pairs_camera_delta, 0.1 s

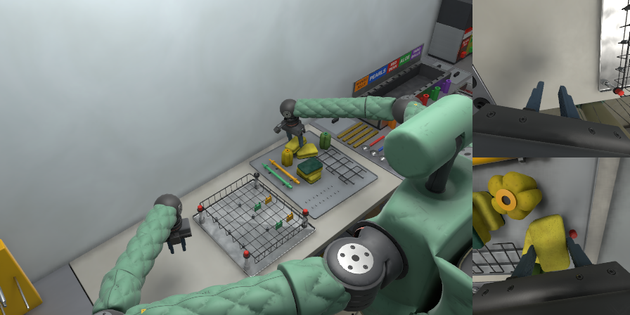R 289 -76 2038, 23 70 68, -67 -39 63, 58. L -201 313 1450, 6 75 66, 97 -20 14, 30. Base. Camera 2171, -6 -75 -66

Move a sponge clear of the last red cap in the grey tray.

R: position x=+30 y=+3 z=-6 rotation rx=-2.0 ry=-4.3 rz=+5.1 grip=-1 | L: position x=+2 y=-1 z=-1 rotation rx=+0.0 ry=+0.0 rz=+0.1 | base forward=+0 left=+0 turn_left=+0.0
